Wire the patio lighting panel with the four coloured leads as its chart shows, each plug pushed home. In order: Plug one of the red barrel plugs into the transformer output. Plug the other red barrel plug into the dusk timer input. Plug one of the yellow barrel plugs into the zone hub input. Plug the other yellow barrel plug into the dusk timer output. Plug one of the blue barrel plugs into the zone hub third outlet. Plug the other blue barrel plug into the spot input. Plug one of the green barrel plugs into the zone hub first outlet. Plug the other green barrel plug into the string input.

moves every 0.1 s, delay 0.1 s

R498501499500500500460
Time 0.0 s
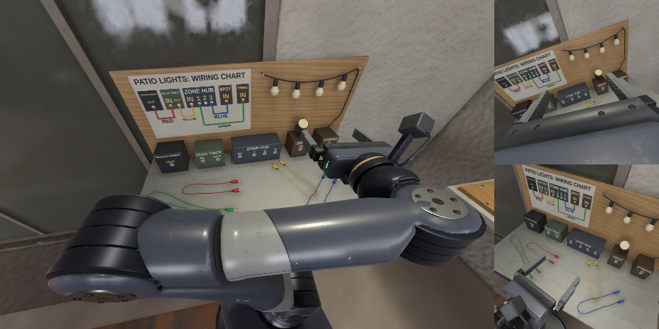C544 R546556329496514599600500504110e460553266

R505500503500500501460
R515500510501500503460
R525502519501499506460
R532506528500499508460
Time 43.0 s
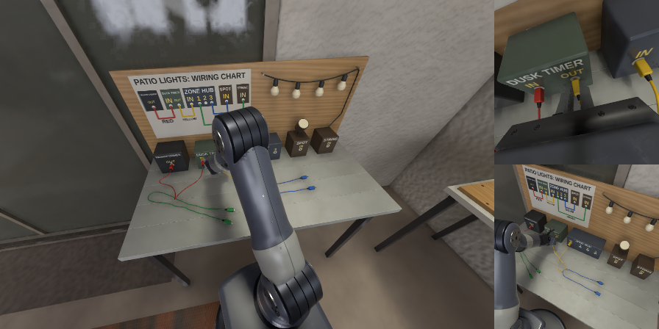C544 R459653409487565575598500518014e492550317

hold
R499501502
R500501499
R500501498
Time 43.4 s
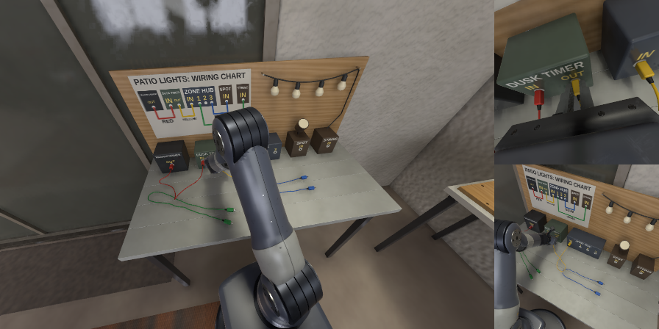C545 R459653410486564575598500518014e492550318

hold
hold
R500501498500501500514
hold
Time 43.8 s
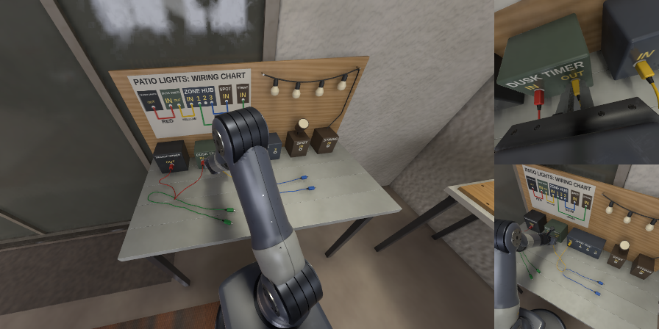C545 R459653409486564576598500518014e492550317

hold
hold
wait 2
R500489493501501500508
R504479487501502500500
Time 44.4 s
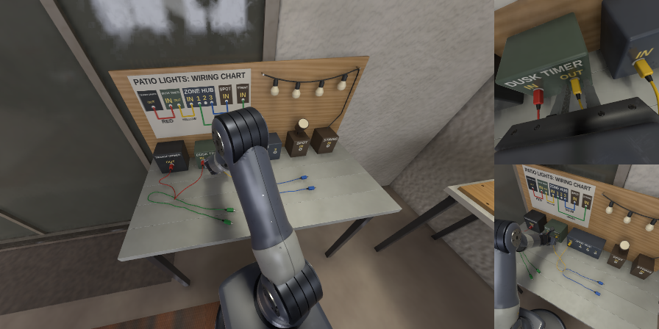C545 R459653409487564576599500517028e492550317

R518476484501507500500
R534481485501513501500
R543489488500516501500
R546497492499518500500
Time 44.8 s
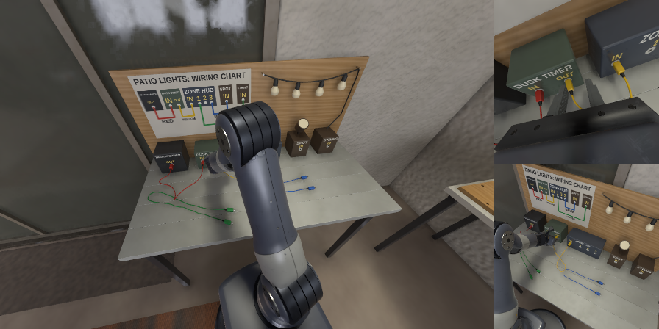C545 R467644403494563578600501506036e497544309

R547501494498519499500
R546501493499518500500
R546502493499518500500
R546502493499519500500
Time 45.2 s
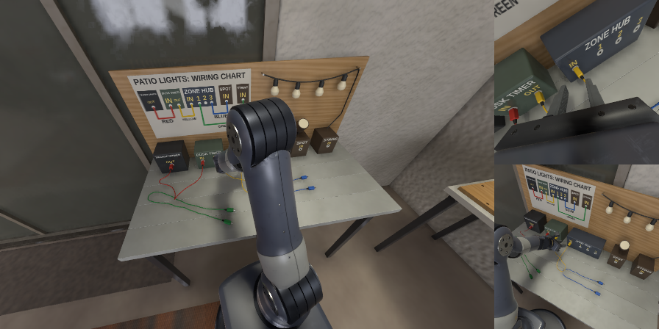C545 R487643400514564575598501480036e501541306

R545502494499519499500
R545503493499519499500
R546503493499518500500
R545503493499518500500
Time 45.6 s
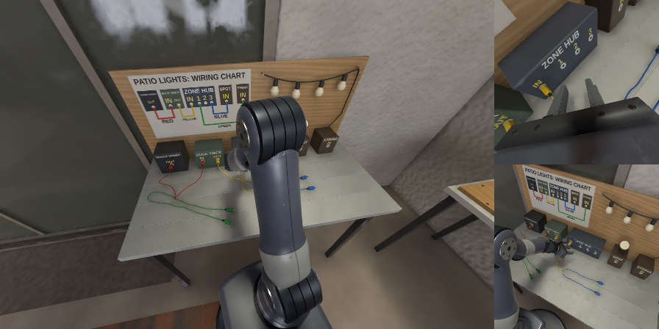C545 R508643398535565567589501454036e505541307

R545503493499518500500
R545504493499518500500
R545504493499519500500
R544505493500519500500
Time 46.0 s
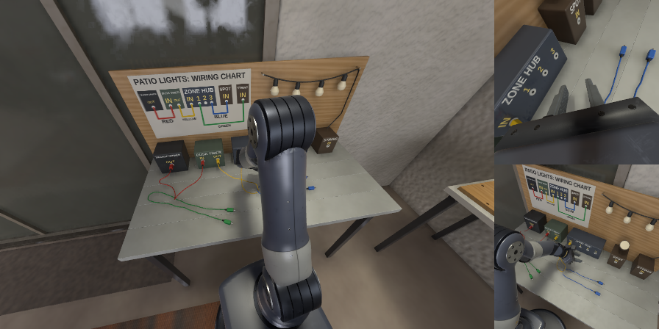C545 R528645395551567555573500432036e510541309

R544506492500518499500
R544507492500518499500
R544508492500519500500
R542510492500518501500
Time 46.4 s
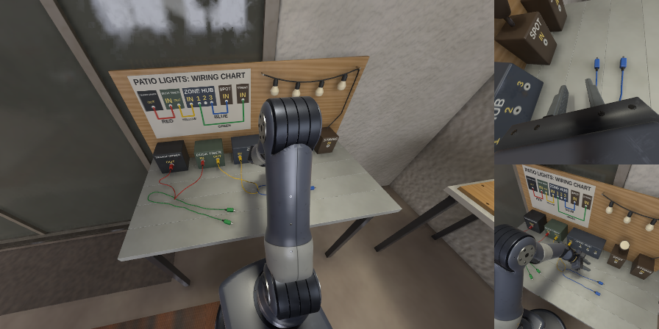C545 R548647392564567538552500414036e515543314

R538513493500516500500
R530515494500513500500
R518514495500508500500
R509511497500504500500
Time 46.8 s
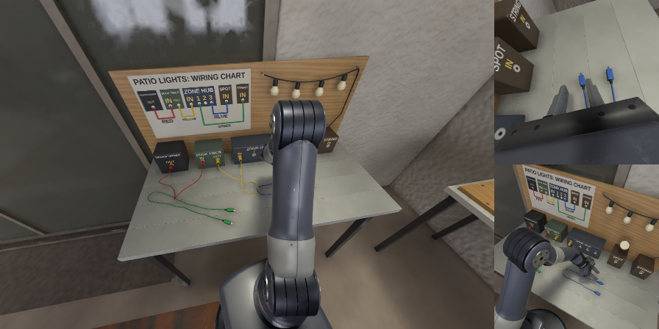C545 R564652389571567522530500405036e520547321

R502507498
R500503499500501500500
hold
hold
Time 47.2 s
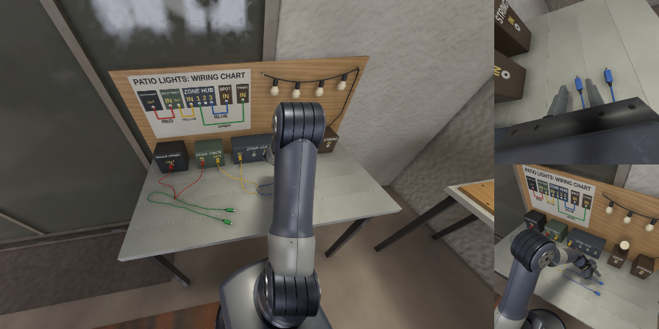C545 R567655389571567519526500403036e521549323

hold
R505514500
R512527501500501500500
R512527502
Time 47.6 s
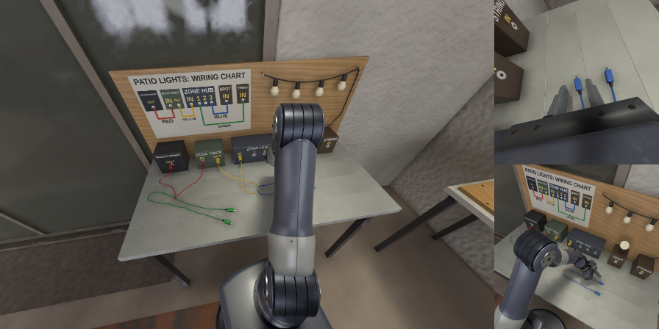C545 R569659389571568519525500403036e522550325

R508519501
R504510500
hold
hold
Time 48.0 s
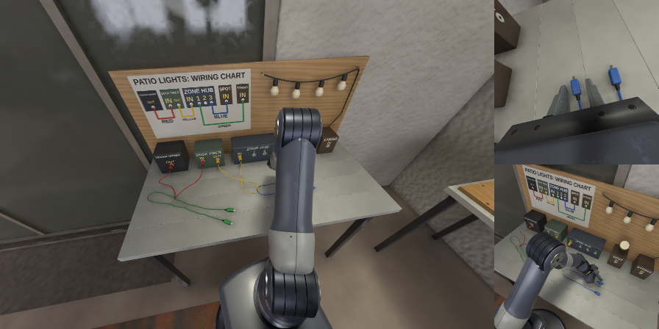C545 R572666390571568518525500403036e524556331

R498500499500500500464
hold
R499500499
hold
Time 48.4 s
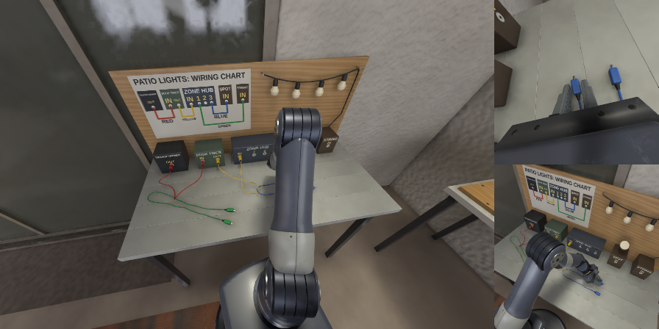C545 R572666390571568518525500403017e524556331

hold
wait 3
R498490500501498500500
R496479501501495500500
R494478503500490500500
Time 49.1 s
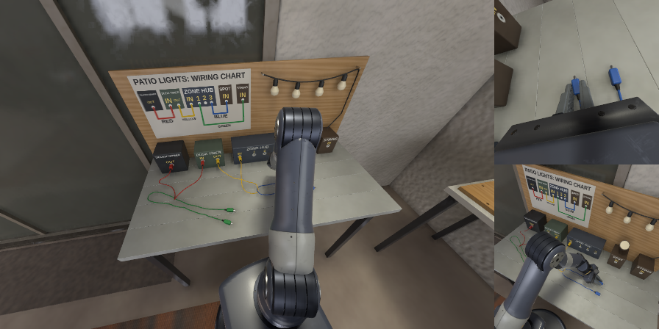C545 R572664390571568519526500403014e524555329

R492482505499485499500
R490487506499483499500
R489489507499482500500
R488492508499482501500
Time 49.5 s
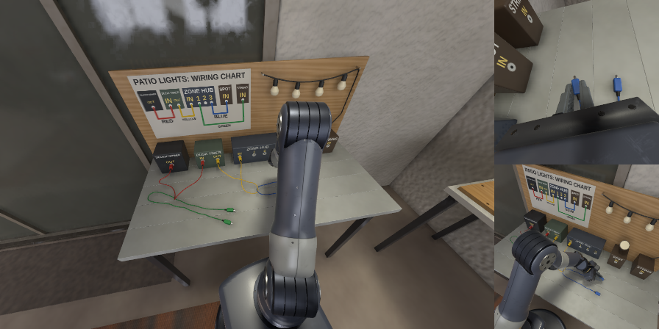C545 R568656393566567532545499410014e524548322

R487493508499482501500
R486495508499482501500
R485496508499482501500
R485497508499482501500
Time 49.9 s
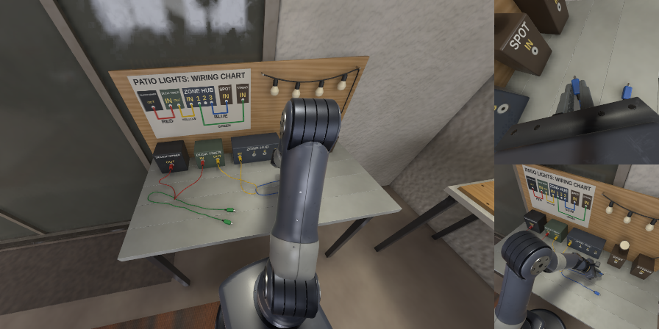C545 R563653397554569548567498426014e524544316

R484498507498482501500
R484499507498482501500
R484501508499482501500
R484502508499482502500
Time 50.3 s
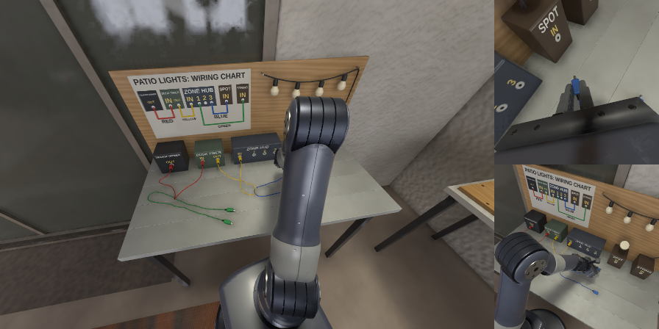C545 R557651400539571558584498446014e525542313

R483503507498482502500
R483504506499482502500
R486504505500485501500
R490502504501489500500
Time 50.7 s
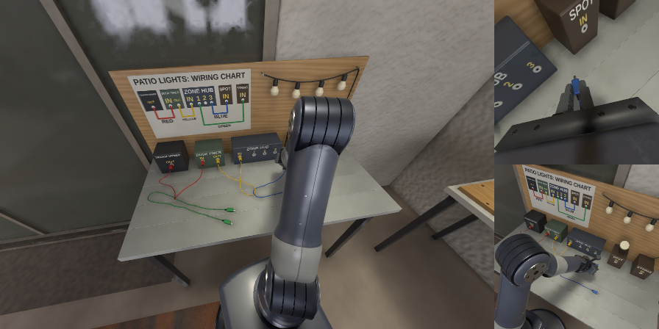C545 R551652404523573564595499468014e527542312

R493501503501491500500
R494502502501492500500
R493503502500493500500
R491504503500491500500
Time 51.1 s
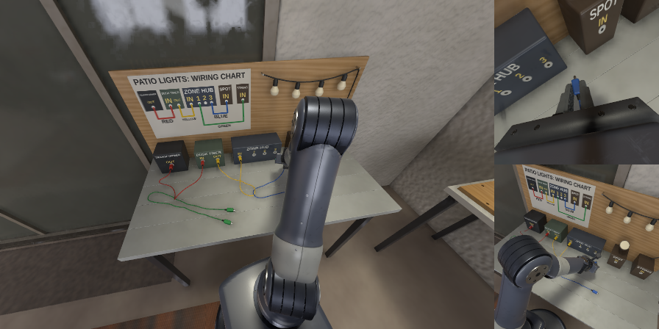C545 R547651407510572568599500485014e529543313

R488504506502487501500
R487503509503484500500
R488502512504485499500
R489503511504489500500
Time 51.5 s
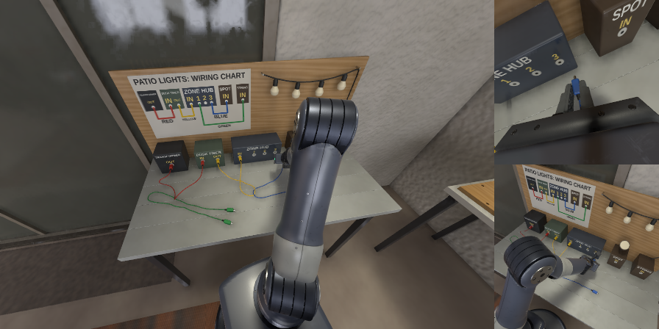C545 R543652410497571571600500504014e530544315

R492504510503494500500
R495504508502498500500
hold
hold
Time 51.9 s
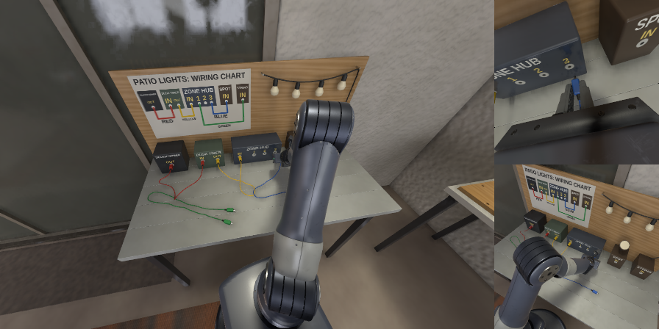C545 R540653415490568573599500514014e532547319

hold
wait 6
R498502498
hold
hold
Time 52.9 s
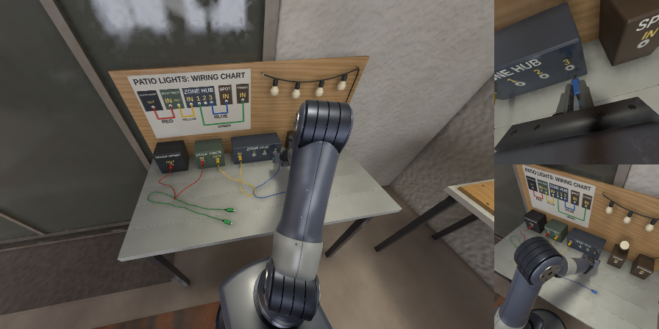C545 R540653415490568573599500514014e532547319

R499502499
hold
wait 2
R498501504500498500500
R497501509500496500500
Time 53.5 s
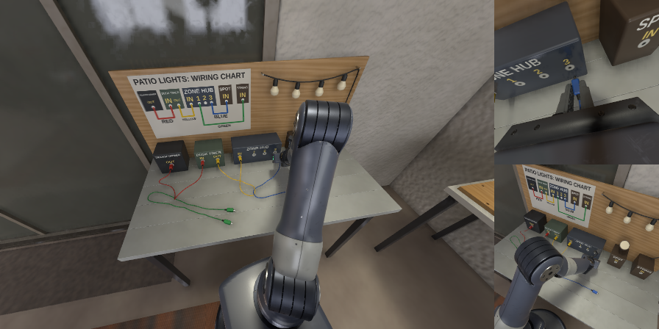C545 R539653415490568573599500514014e532547319

R497502510
R497502508
R497501507501500500500
R498501507
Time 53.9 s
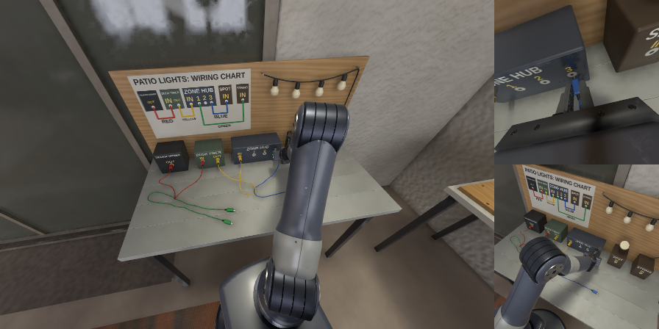C545 R539653420487568572598500518014e532549322

R498501508
R497500512
R497500513
hold
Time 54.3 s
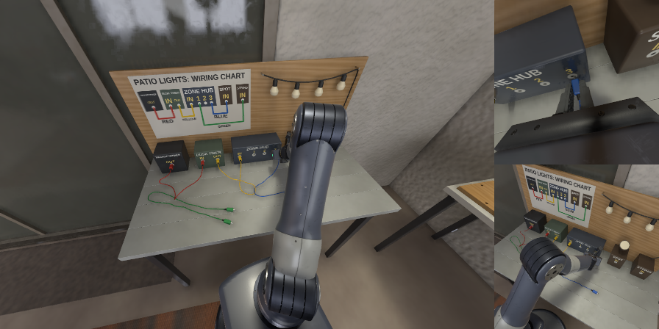C544 R538653422487569571598500518014e532550324

R498500510
R498500506
R498500505
hold
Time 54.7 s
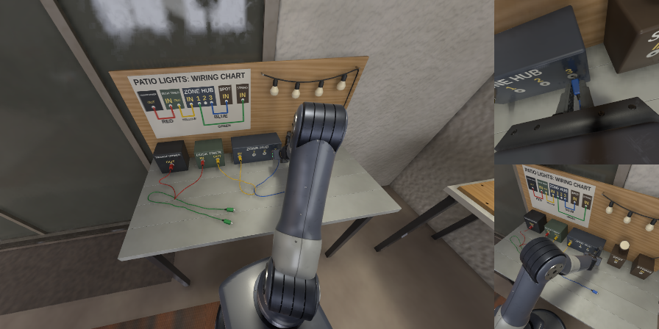C544 R538653421487569571598500518014e532549323

R498500506
hold
R498500505
R499500501
R500500496
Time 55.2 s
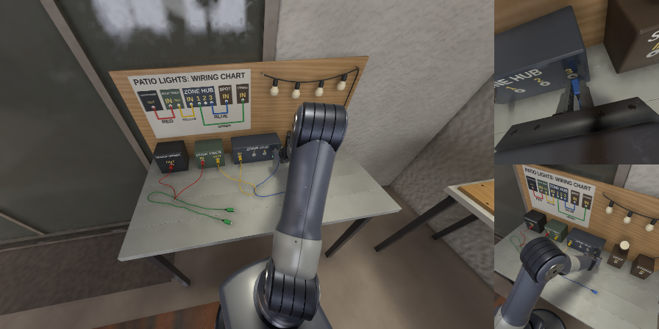C545 R538653421487569572598500518014e532549323

R500500493
R500501491
R499501493
R499501496
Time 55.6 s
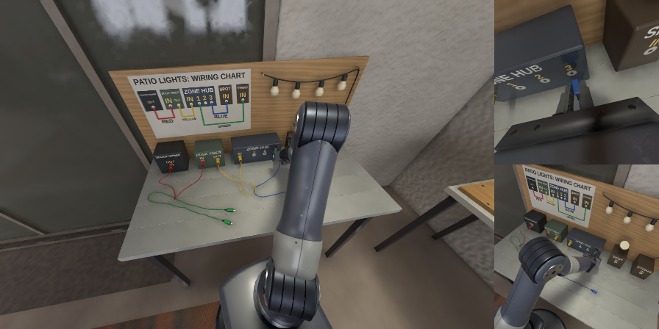C545 R539653418487568573598500518014e532548321

hold
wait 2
R498501500
R498501501
R498501501
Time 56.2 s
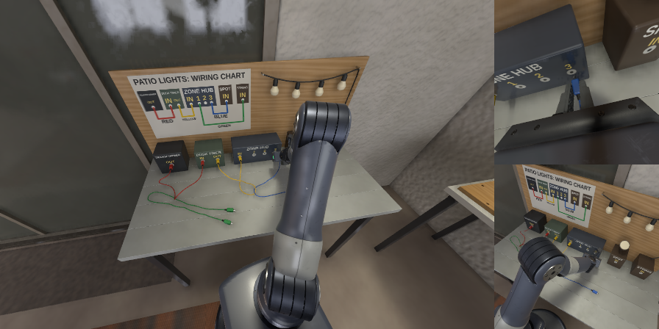C545 R539653418487568572598500518014e532548321

R498501502
R498501504
R497501507
R497501508
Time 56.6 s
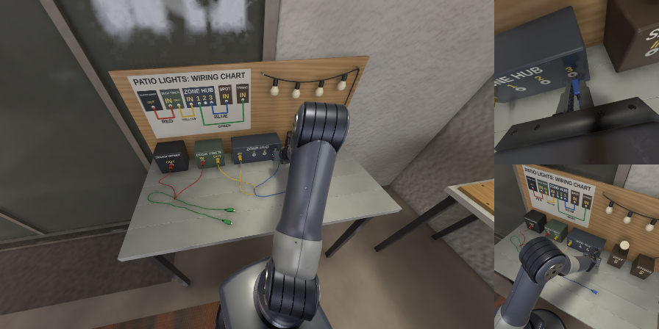C545 R539653420487568572598500518014e532549322

R497501510
R497501511
hold
R498501507
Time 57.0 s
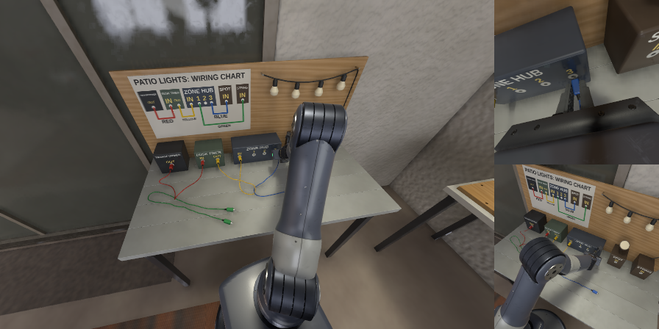C544 R538653421487569571598500518014e532549323

R499501504
R500501503
hold
hold
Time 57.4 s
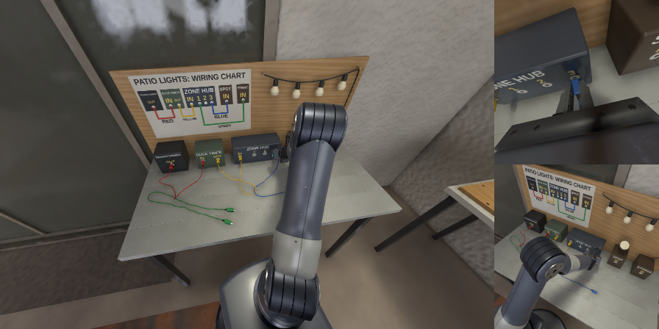C545 R538653421486568572598500519014e532549323

R502501496
R502501491
R503501488
R503501489
